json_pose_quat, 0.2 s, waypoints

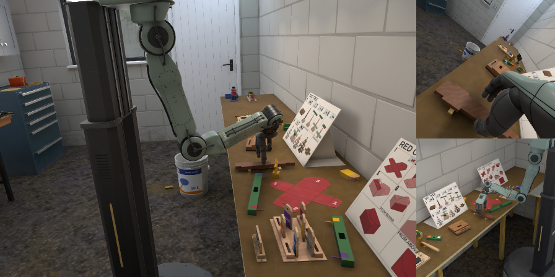R 449 269 58, 0 0 -100, -8 100 0, 56, tips 20 18 149, 30 94 150, 8 93 150, -14 49 79. Base. Camera 344 -1049 601, -10 94 -32, 99 9 -6
{"arm": {"position": [0.449, 0.269, 0.058], "rotation": [0.001, -0.038, 0.999, -0.001], "gripper": 0.056, "thumb": [0.020, 0.018, 0.149], "index": [0.030, 0.094, 0.150], "middle": [0.008, 0.093, 0.150], "ring": [-0.014, 0.049, 0.079]}, "base": [0.000, 0.000, 0.000]}

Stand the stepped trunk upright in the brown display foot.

{"arm": {"position": [0.448, 0.268, 0.029], "rotation": [-0.001, -0.034, 0.999, -0.002], "gripper": 0.051, "thumb": [0.020, 0.022, 0.149], "index": [0.030, 0.090, 0.150], "middle": [0.008, 0.090, 0.149], "ring": [-0.014, 0.048, 0.080]}, "base": [0.000, 0.000, -0.001]}
